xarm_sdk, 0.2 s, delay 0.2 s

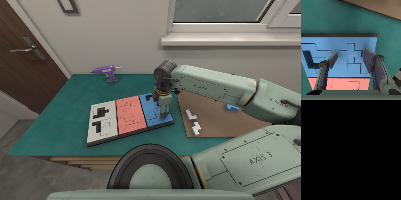R 551 -58 54, 1 -1 -100, -96 -27 -1, 73. Base. Head 0 50. Camera 233 0 517, 64 0 -77, 0 -100 0
arm.set_servo_cartesian([551.0, -57.7, 53.8, -179.7, -0.4, -74.3])
arm.set_gripper_position(519)
base.move(0.0, 0.0, 0.0)
head.move(0.0, 50.1)

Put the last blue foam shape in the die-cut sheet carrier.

arm.set_servo_cartesian([556.3, -108.2, 84.5, -179.6, -0.4, -69.4])
head.move(0.2, 50.0)
